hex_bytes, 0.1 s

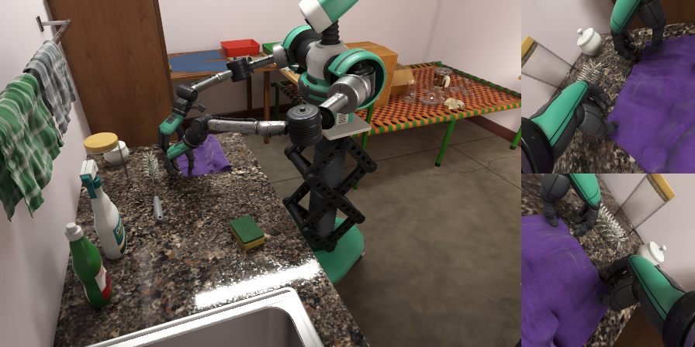R -345 669 1138, -1 100 0, -65 -1 -76, 32, tips 15 24 124, 21 71 125, 4 71 125, -13 70 122, -28 73 109. L -286 670 991, 1 100 0, 98 -1 -19, 33, tips 15 -22 125, 21 -71 125, 4 -70 125, -13 -70 122, -28 -73 109. Base. Camera 826, -1 57 82, 100 1 0

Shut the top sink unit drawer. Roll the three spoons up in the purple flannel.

800800800800800800BB580180E8008007E98008007EC8008007E78008067E3800800800800800800800BFD8037EB80180081480080081B8008008238007FF817800800800800
